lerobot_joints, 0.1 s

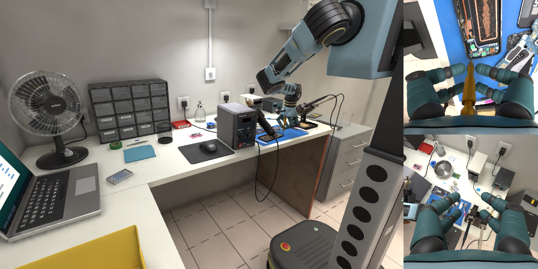R joints 74 80 -59 134 79 -68 121, 470 -222 1168, 58 27 -77, 42 -91 0, 35, tips 19 -26 131, 19 26 131, -19 26 131, -19 -26 131. L joints 48 2 -88 70 -131 78 66, 388 -58 788, 0 0 -100, 99 -10 0, 13, tips 19 14 109, 19 -15 109, -19 -15 109, -19 15 109. Torso joints 785. Base. Camera -353 844 1214, 82 -41 -39, -46 -89 -2
{"right_j1.pos": 73.6, "right_j2.pos": 80.1, "right_j3.pos": -58.8, "right_j4.pos": 133.7, "right_j5.pos": 79.0, "right_j6.pos": -67.8, "right_j7.pos": 120.6, "right_grip.pos": 31, "right_thumb_x.pos": 18.6, "right_thumb_y.pos": -25.5, "right_thumb_z.pos": 131.0, "right_index_x.pos": 18.6, "right_index_y.pos": 25.5, "right_index_z.pos": 131.0, "right_middle_x.pos": -18.6, "right_middle_y.pos": 25.6, "right_middle_z.pos": 130.9, "right_ring_x.pos": -18.6, "right_ring_y.pos": -26.0, "right_ring_z.pos": 130.9, "left_j1.pos": 48.2, "left_j2.pos": 1.5, "left_j3.pos": -87.5, "left_j4.pos": 70.1, "left_j5.pos": -130.6, "left_j6.pos": 77.7, "left_j7.pos": 66.2, "left_grip.pos": 11, "left_thumb_x.pos": 18.6, "left_thumb_y.pos": 14.2, "left_thumb_z.pos": 109.2, "left_index_x.pos": 18.6, "left_index_y.pos": -14.8, "left_index_z.pos": 109.3, "left_middle_x.pos": -18.6, "left_middle_y.pos": -14.7, "left_middle_z.pos": 108.9, "left_ring_x.pos": -18.6, "left_ring_y.pos": 14.6, "left_ring_z.pos": 108.9, "t1.pos": 785.1, "forward.pos": 0.0, "left.pos": 0.0, "turn_left.pos": 0.0}

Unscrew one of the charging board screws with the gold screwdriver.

{"right_j1.pos": 73.6, "right_j2.pos": 80.0, "right_j3.pos": -58.8, "right_j4.pos": 133.6, "right_j5.pos": 79.0, "right_j6.pos": -67.7, "right_j7.pos": 120.6, "right_grip.pos": 31, "right_thumb_x.pos": 18.6, "right_thumb_y.pos": -25.3, "right_thumb_z.pos": 130.9, "right_index_x.pos": 18.6, "right_index_y.pos": 25.6, "right_index_z.pos": 130.9, "right_middle_x.pos": -18.6, "right_middle_y.pos": 25.6, "right_middle_z.pos": 131.0, "right_ring_x.pos": -18.6, "right_ring_y.pos": -26.7, "right_ring_z.pos": 130.8, "left_j1.pos": 52.0, "left_j2.pos": 3.7, "left_j3.pos": -94.1, "left_j4.pos": 73.6, "left_j5.pos": -125.8, "left_j6.pos": 74.5, "left_j7.pos": 32.2, "left_grip.pos": 11, "left_thumb_x.pos": 18.6, "left_thumb_y.pos": 14.3, "left_thumb_z.pos": 109.2, "left_index_x.pos": 18.6, "left_index_y.pos": -15.0, "left_index_z.pos": 109.1, "left_middle_x.pos": -18.6, "left_middle_y.pos": -14.3, "left_middle_z.pos": 108.5, "left_ring_x.pos": -18.6, "left_ring_y.pos": 14.1, "left_ring_z.pos": 108.2, "t1.pos": 784.9, "forward.pos": 0.1, "left.pos": 0.0, "turn_left.pos": 0.0}
